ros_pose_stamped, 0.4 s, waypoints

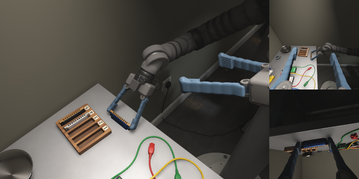R 595 -29 21, 53 50 -69, -69 73 0, 101. L 404 144 415, 60 -67 -44, -78 -61 -13, 124. Camera 581 521 805, -4 -66 -75, -100 7 -1
right_pose: {position: {x: 0.5949, y: -0.0288, z: 0.0213}, orientation: {x: -0.338, y: 0.854, z: 0.148, w: 0.368}}
right_gripper: {position: 0.1007}
left_pose: {position: {x: 0.4042, y: 0.1441, z: 0.4153}, orientation: {x: 0.748, y: -0.402, z: 0.497, w: 0.180}}
left_gripper: {position: 0.1240}

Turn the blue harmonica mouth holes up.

right_pose: {position: {x: 0.5946, y: -0.0289, z: 0.0196}, orientation: {x: -0.339, y: 0.854, z: 0.147, w: 0.367}}
right_gripper: {position: 0.1118}
left_pose: {position: {x: 0.4043, y: 0.1441, z: 0.4153}, orientation: {x: 0.748, y: -0.402, z: 0.497, w: 0.180}}
